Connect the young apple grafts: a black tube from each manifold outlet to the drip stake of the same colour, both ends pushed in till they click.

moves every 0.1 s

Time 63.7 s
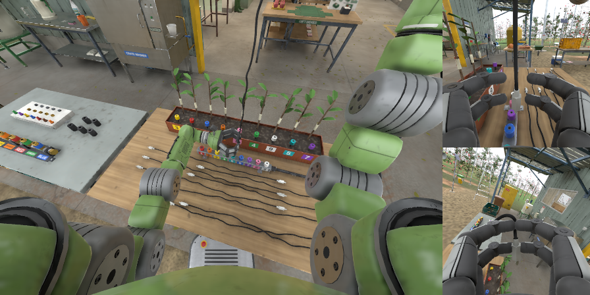C555 R531475360407500537533457584000t518492632i518506631m482511628r482488628e574541300 L524635348597500477477503403027t518522631i518479630m482479630r482521630e456608290 E500555

hold
hold
hold
hold
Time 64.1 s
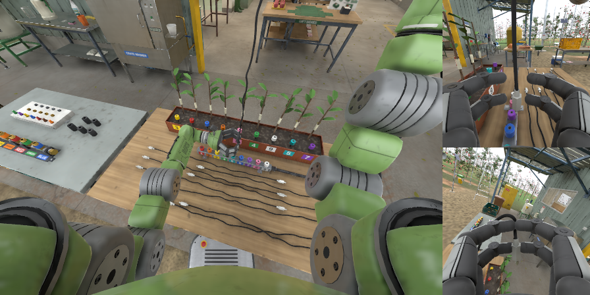C555 R531475360407500537533457584000t518492632i518506631m482511628r482488628e574541300 L524635348597500477477503403027t518522631i518479630m482479630r482521630e456608290 E500555

hold
hold
hold
hold
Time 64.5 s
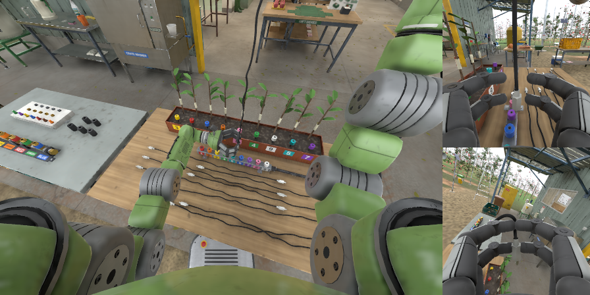C555 R531475360407500537533457584000t518492632i518506631m482511628r482488628e574541300 L524635348597500477477503403027t518522631i518479630m482479630r482521630e456608290 E500555

hold
hold
hold
hold
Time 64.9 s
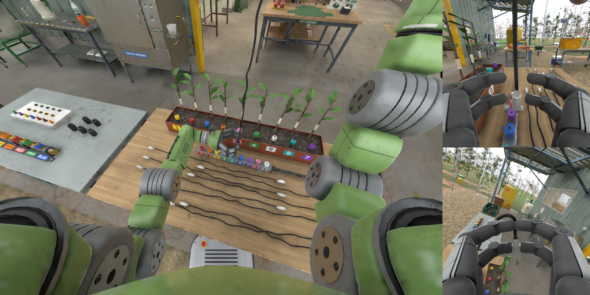C555 R531475360407500537533457584000t518493632i518506631m482511628r482488628e574541300 L524635348597500477477503403027t518522631i518479630m482479630r482521630e456608290 E500555

hold
hold
hold
hold
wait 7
